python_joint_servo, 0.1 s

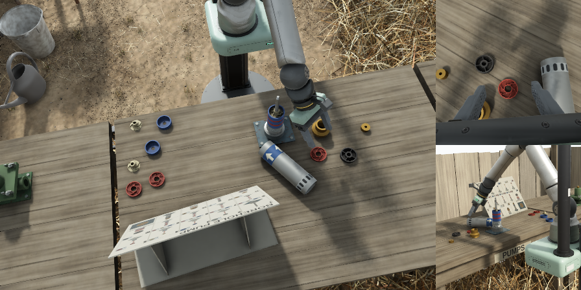R joints -7 27 2 107 42 21 116, 623 142 127, 44 32 -84, 59 -81 0, 70. Torso joints 465. Base. Camera 1102 -170 1124, -45 1 -89, 17 98 -8
arm.servo_j([-0.122, 0.467, 0.029, 1.871, 0.727, 0.371, 2.029])
arm.gripper.move(0.070)
torso.move(0.465)
base.move(0.000, 0.000, 0.000)

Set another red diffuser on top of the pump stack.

arm.servo_j([-0.200, 0.564, -0.018, 1.849, 0.731, 0.292, 2.119])
